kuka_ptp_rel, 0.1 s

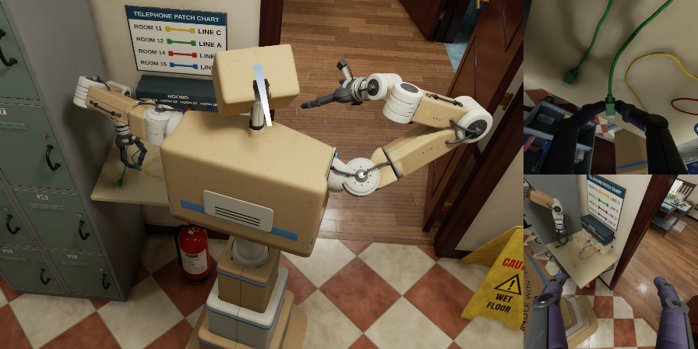R joints 127 49 -38 144 -78 33 -116, 249 -124 587, 48 64 -60, 84 -53 12, 126, tips 0 -74 146, 0 74 147. L joints 80 78 -118 79 -61 19 -123, 212 543 79, -16 -24 -96, 83 -56 0, 8, tips 0 12 145, 0 -13 146. Torso joints 710. Base. Camera -798 -248 1383, 64 18 -74, 32 -95 4

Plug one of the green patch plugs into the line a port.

L: PTP_REL {A1 -1.22, A2 0.34, A3 1.46, A4 -0.78, A5 1.45, A6 0.85, A7 7.09}
L: GRIP(0.0)
